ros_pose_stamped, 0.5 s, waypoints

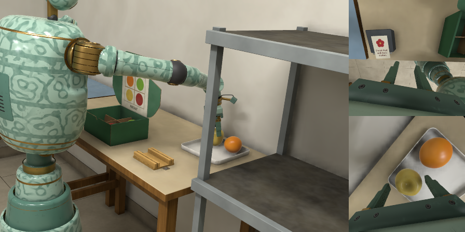R 659 -355 878, 20 -7 -98, -62 -79 -7, 91. L 332 326 1047, 1 0 -100, -29 -96 0, 41. Base. Camera -735 -1404 1472, 70 65 -30, 70 -71 8
right_pose: {position: {x: 0.6594, y: -0.3555, z: 0.8783}, orientation: {x: -0.939, y: 0.328, z: -0.104, w: 0.001}}
right_gripper: {position: 0.0913}
left_pose: {position: {x: 0.3317, y: 0.3258, z: 1.0471}, orientation: {x: -0.989, y: 0.148, z: -0.006, w: 0.000}}
left_gripper: {position: 0.0411}
base: {forward: 0.0000, left: 0.0000, turn_left: 0.000}

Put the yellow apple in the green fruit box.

right_pose: {position: {x: 0.6585, y: -0.3550, z: 0.8447}, orientation: {x: -0.939, y: 0.328, z: -0.103, w: 0.001}}
right_gripper: {position: 0.0853}
left_pose: {position: {x: 0.3316, y: 0.3259, z: 1.0471}, orientation: {x: -0.989, y: 0.148, z: -0.007, w: 0.000}}
base: {forward: -0.0001, left: 0.0000, turn_left: 0.000}
